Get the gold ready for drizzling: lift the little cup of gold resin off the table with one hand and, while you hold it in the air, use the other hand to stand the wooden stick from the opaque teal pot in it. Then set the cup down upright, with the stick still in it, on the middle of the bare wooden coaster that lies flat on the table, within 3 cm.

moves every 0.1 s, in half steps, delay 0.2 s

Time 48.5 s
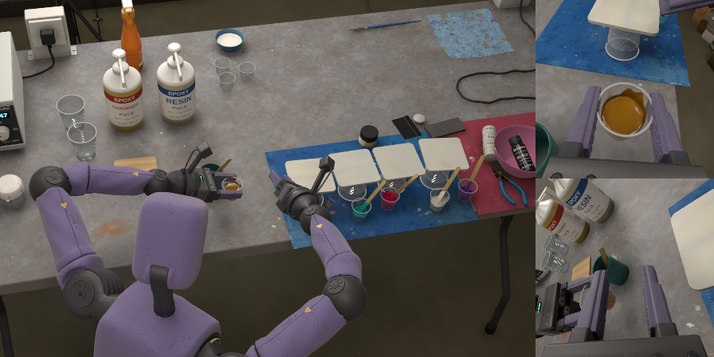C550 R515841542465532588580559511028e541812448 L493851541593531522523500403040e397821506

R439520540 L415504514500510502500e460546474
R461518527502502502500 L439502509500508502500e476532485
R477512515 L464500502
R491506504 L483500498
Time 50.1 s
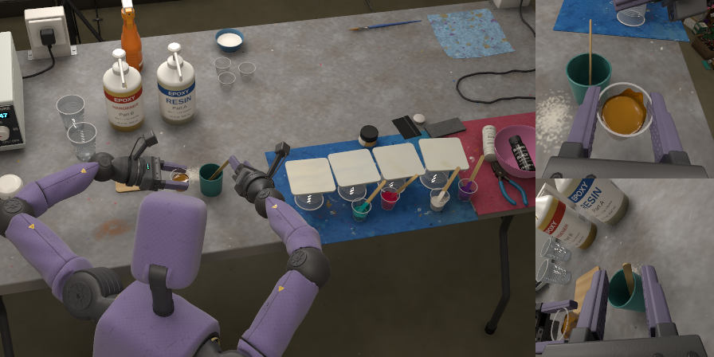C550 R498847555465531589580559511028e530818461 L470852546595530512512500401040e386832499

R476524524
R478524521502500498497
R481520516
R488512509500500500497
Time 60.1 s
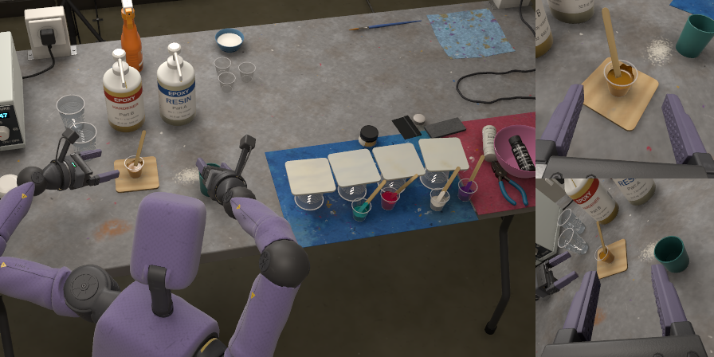C550 R484825533468539587590542514044e518786442 L424852556576531557560500420068e372842475

hold
hold
hold
L500498500
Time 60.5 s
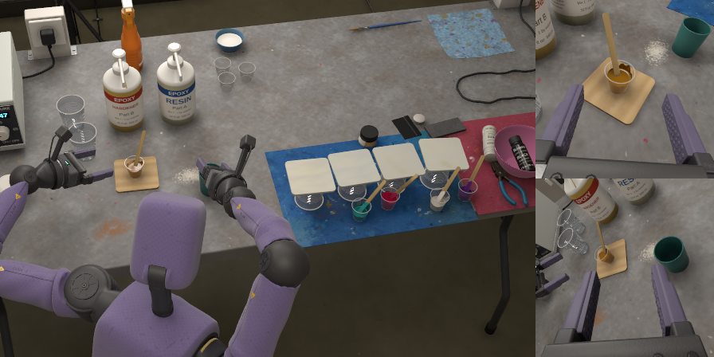C550 R484825533468539587590542514044e517786442 L423850555576531557560500420068e372842474

hold
L502500498
hold
hold
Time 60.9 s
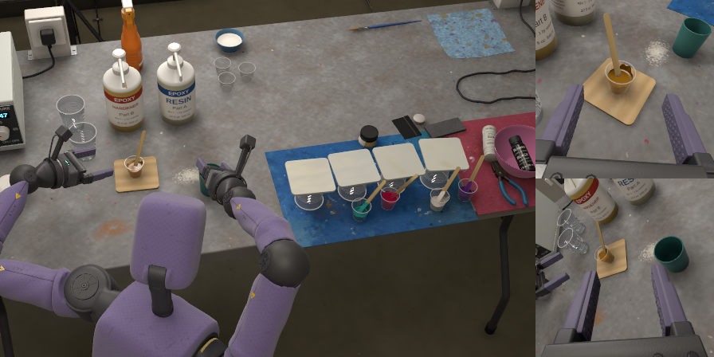C550 R484825533468539587590542514044e518786442 L423850556577531557560499420068e372842474

hold
hold
hold
hold
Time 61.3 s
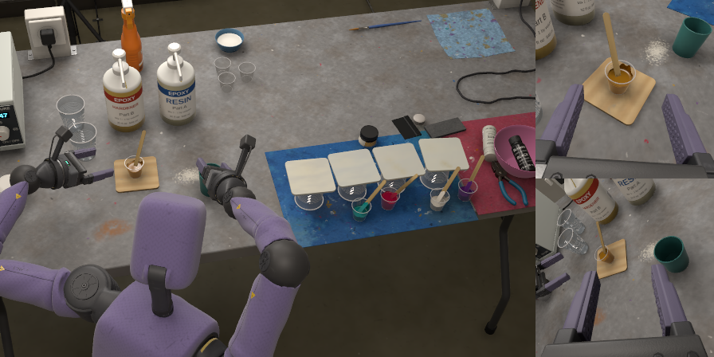C550 R484825533468539587590542514044e518786442 L423851556577531557560499420068e372842474

hold
hold
hold
hold
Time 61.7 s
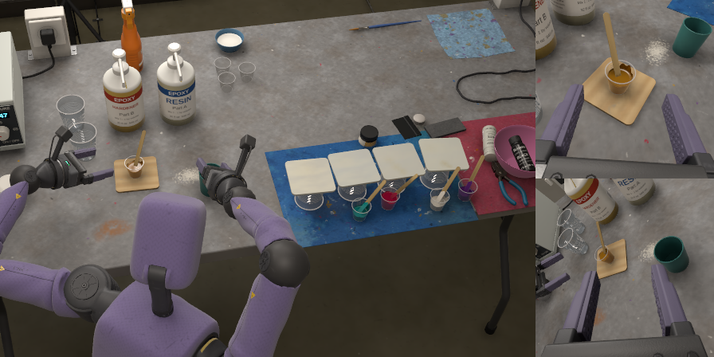C550 R484825533468539587590542514044e518786442 L423851556577531557560499420068e372842474

hold
hold
hold
hold
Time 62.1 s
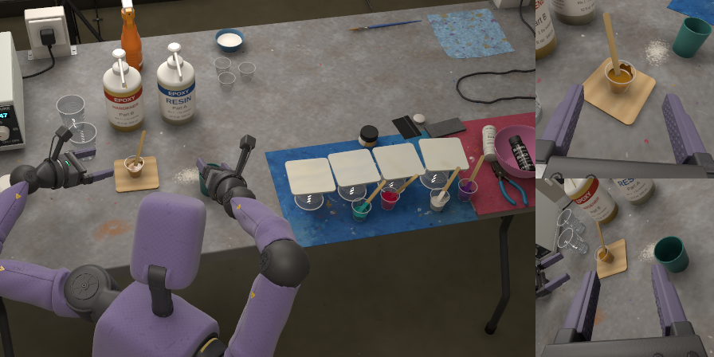C550 R484825533468539587590542514044e518786442 L423851556577531557560499420068e372842474

hold
hold
hold
hold
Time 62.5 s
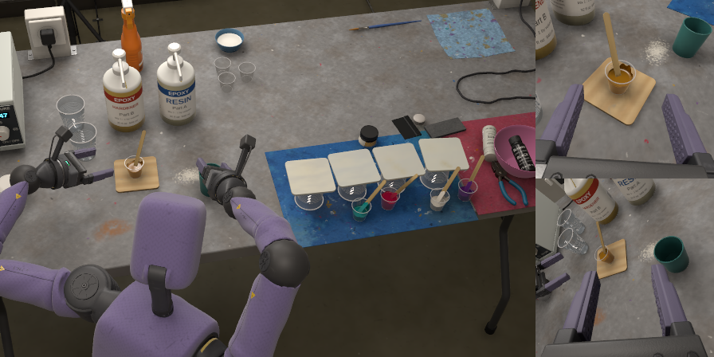C550 R484825533468539587590542514044e518786442 L423851556577531557560499420068e372842474

done
